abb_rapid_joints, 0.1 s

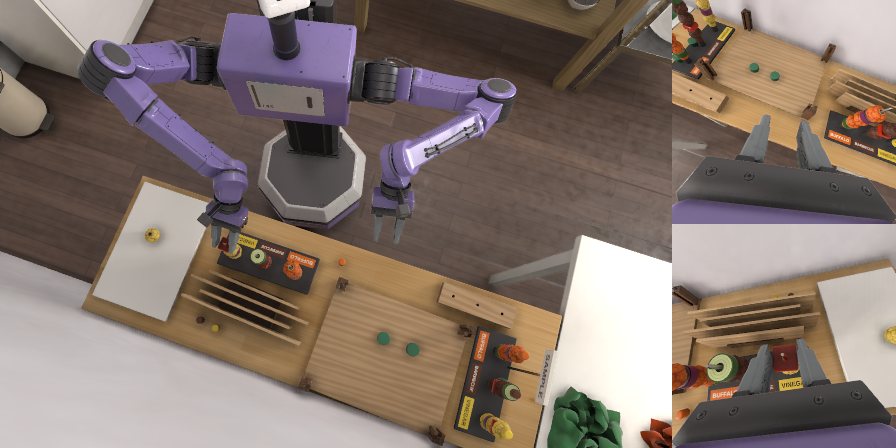R joints 146 22 44 120 -79 -67 -59, 531 -115 178, 66 -14 -74, -21 -98 0, 37. L joints 152 85 53 135 52 92 23, 472 301 249, 67 0 -74, 0 -100 0, 39. Torso joints 700. Base. Camera 701 207 1303, -23 -3 -97, -12 99 0
T_ROB_R: MoveAbsJ [146.2,22.4,44.5,119.5,-78.6,-66.8,-58.7], vmax, fine, tool0;
T_ROB_R: g_MoveTo 36.6;
T_ROB_L: MoveAbsJ [152.1,85.1,53.2,134.8,51.8,91.7,23.2], vmax, fine, tool0;
T_ROB_L: g_MoveTo 38.6;
Set_torso [700.1];
Set_base [0.0,0.0,0.0];

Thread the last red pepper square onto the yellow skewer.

T_ROB_R: MoveAbsJ [142.7,20.8,42.6,120.5,-84.8,-64.9,-53.8], vmax, fine, tool0;
T_ROB_R: g_MoveTo 34.7;
